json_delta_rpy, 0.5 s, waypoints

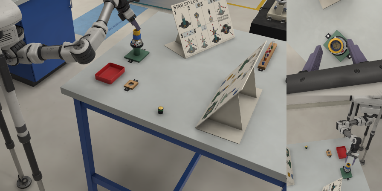R 832 -206 190, 48 -16 -86, -33 -95 0, 57. Base. Camera -259 -1387 978, 55 56 -62, 72 -70 1

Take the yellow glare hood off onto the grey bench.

{"arm": {"position": {"x": 5.3, "y": -3.6, "z": -32.2}, "rotation": {"roll": 0.3, "pitch": 0.4, "yaw": -0.4}}, "base": {"forward": 0.0, "left": -0.1, "turn_left": 0.0}}
